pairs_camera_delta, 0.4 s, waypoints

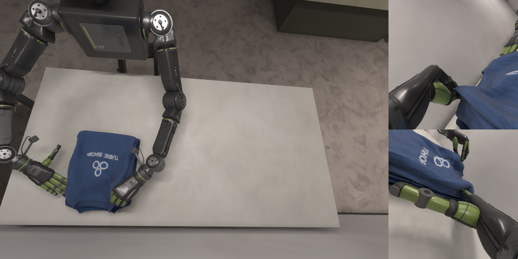R -627 219 853, 12 44 89, 83 44 -34, 96, tips 122 3 33, 27 144 97, 3 154 101, -18 145 97, -40 121 88. L -328 281 748, -58 67 46, 44 -22 87, 2, tips 15 -34 125, 22 -51 126, 4 -52 127, -12 -47 122, -27 -49 109. Base. Camera 1740, 10 -31 -95

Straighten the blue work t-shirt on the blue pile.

R: position x=+0 y=+0 z=+0 rotation rx=+0.3 ry=-0.2 rz=-0.3 thumb thumb_x=+0 thumb_y=-1 thumb_z=+0 index index_x=+0 index_y=-1 index_z=+1 middle middle_x=+1 middle_y=-2 middle_z=+2 ring ring_x=+0 ring_y=+0 ring_z=+0 little little_x=+0 little_y=+1 little_z=-2 | L: position x=-7 y=+3 z=+8 rotation rx=+0.3 ry=+0.5 rz=-0.1 grip=-2 thumb thumb_x=+1 thumb_y=-14 thumb_z=-4 index index_x=-1 index_y=+8 index_z=-3 middle middle_x=+1 middle_y=+5 middle_z=-3 ring ring_x=+0 ring_y=+0 ring_z=+0 little little_x=-1 little_y=+0 little_z=+0 | base forward=+0 left=+0 turn_left=+0.0
